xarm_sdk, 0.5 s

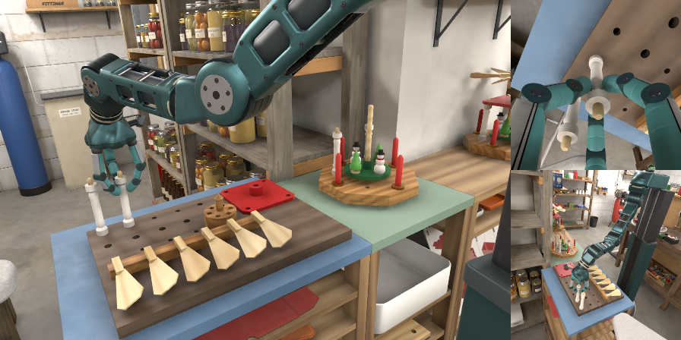R 552 353 918, 0 0 -100, -97 -26 0, 14, tips 0 -14 152, 15 8 152, -13 7 153. Base. Camera -216 317 1213, 88 -30 -36, -35 -94 -6
arm.set_servo_cartesian([552.3, 353.5, 917.7, -179.9, -0.2, -75.2])
arm.set_gripper_position(78)
arm.move_thumb(0.0, -14.1, 152.3)
arm.move_index(14.5, 8.4, 152.4)
arm.move_middle(-12.5, 7.2, 152.6)
base.move(0.0, 0.0, 0.0)

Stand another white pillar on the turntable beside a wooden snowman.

arm.set_servo_cartesian([551.4, 351.7, 936.0, -179.9, -0.2, -75.2])
arm.set_gripper_position(3)
arm.move_thumb(0.0, 5.9, 140.3)
arm.move_index(-10.5, -6.6, 134.4)
arm.move_middle(13.5, -7.8, 133.6)
